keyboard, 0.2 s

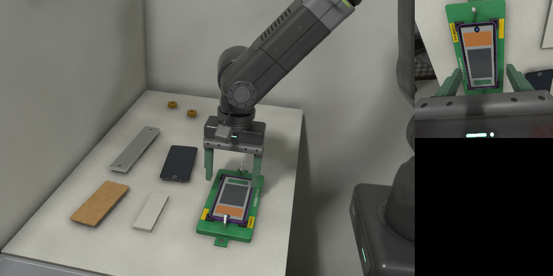R 64 502 724, 0 100 0, -98 0 22, 81. Camera 566, 1 50 87, 100 -3 0

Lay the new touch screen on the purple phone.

> a22 r15 w24 q1
